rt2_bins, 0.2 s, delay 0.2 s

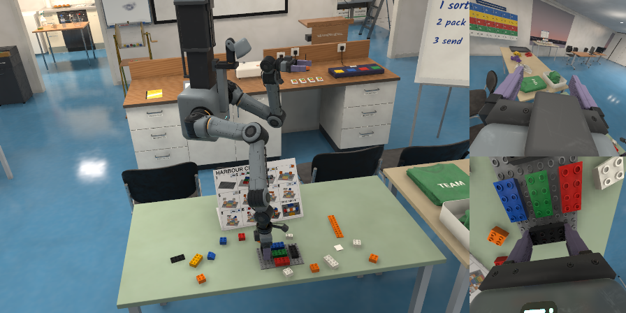R 443 -578 802, 0 0 -100, 39 -92 0, 62. L 518 127 1421, 99 -15 2, -15 -99 3, 94. Base. Camera 734 -1808 2014, -27 83 -50, 96 28 -6

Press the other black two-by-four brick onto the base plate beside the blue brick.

0 128 128 124 129 127 128 113 128 128 128 128 128 128 0 128 128 128
